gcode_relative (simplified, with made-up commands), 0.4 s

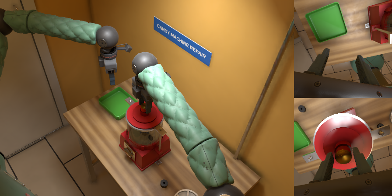R 669 -5 298, 0 0 -100, -14 -99 0, 42. L 670 229 283, 0 0 -100, -47 -88 0, 58. Base. Camera 206 -578 1121, 44 53 -73, 77 -63 1

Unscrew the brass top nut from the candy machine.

T1 G91 G1 X0.1 Y-0.9 Z-0.1 A-0.2 B-0.1 C-48.6 S42.0
